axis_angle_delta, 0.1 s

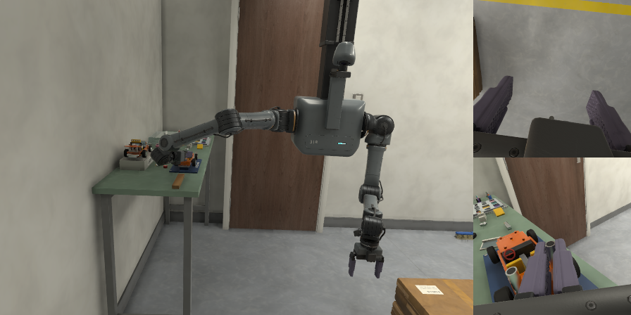R 48 -683 936, -88 45 -14, 45 89 0, 10. L 450 108 583, 0 0 -100, 0 -100 0, 94. Base. Camera 1591 -397 1325, -97 -3 -25, -4 100 5

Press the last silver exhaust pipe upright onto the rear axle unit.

right position: 0.0 0.0 -0.5; rotation: -0.81 -0.10 0.58 0.1; gripper: 0.0
left position: 0.0 0.0 0.0
base: 0.0 0.0 0.0
